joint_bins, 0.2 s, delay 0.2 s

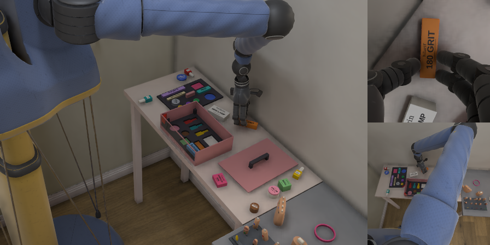R joints 86 30 -130 88 -53 -9 -60, 778 -285 34, 7 -13 -99, -88 -48 0, 21, tips 0 -23 177, 15 20 179, -15 21 178. Torso joints 926. Camera -453 -1245 1325, 51 56 -65, 76 -65 4

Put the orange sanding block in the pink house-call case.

126 130 134 129 123 126 126 8 128 129 128 128 128 128 128 127 128 128
